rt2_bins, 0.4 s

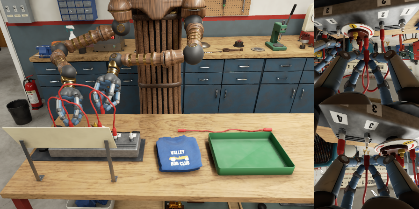R 780 -418 178, 79 19 -58, 22 80 57, 20, tips 0 -26 179, 25 0 179, 7 14 176, -13 -7 176. L 729 -263 233, 83 -16 -53, -24 76 -60, 19, tips 0 25 178, 25 1 179, 7 -13 176, -12 8 175. Base. Camera 1666 49 787, -86 -4 -51, -3 100 -3

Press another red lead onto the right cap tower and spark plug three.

0 128 128 118 129 126 128 248 128 128 128 128 128 128 128 128 128 128 128 128 128 128 128 128 128 128 250 128 128 128 128 128 128 128 128 128 128 128 128 128 128 128
